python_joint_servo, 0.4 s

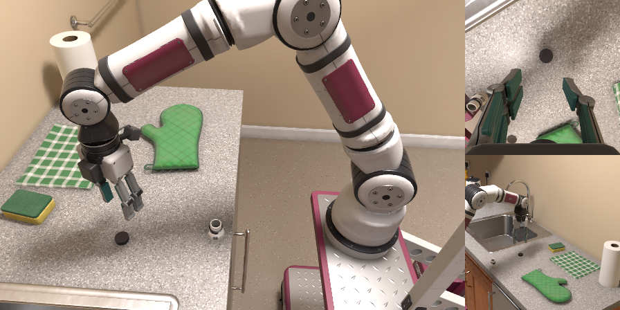R joints 6 28 22 88 -11 66 -46, 836 86 118, -1 0 -100, 90 -44 -1, 58. Torso joints 360. Camera 589 527 664, 4 -74 -67, -100 -6 2
arm.servo_j([0.107, 0.496, 0.377, 1.541, -0.188, 1.149, -0.811])
arm.gripper.move(0.058)
torso.move(0.360)

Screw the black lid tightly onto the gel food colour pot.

arm.servo_j([0.083, 0.642, 0.400, 1.474, -0.266, 1.082, -0.969])
